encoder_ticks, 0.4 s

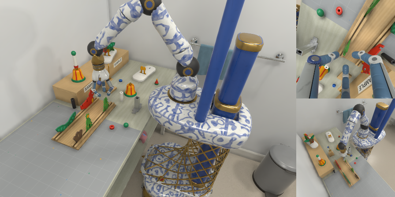R joints -13 31 6 107 -3 47 21, 466 134 139, -8 -1 -100, 100 -1 -8, 38, tips 0 -27 146, 23 14 146, -24 14 146. Torso joints 531. Base. Camera -36 857 766, 25 -75 -61, -93 -36 6
1900,2397,2115,3265,2017,2585,2282,38,0,-27,146,23,14,146,-24,14,146,531,0,0,2048

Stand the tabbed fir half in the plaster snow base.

1903,2400,2115,3270,2017,2574,2278,38,0,-27,146,23,13,146,-24,14,146,531,0,0,2048
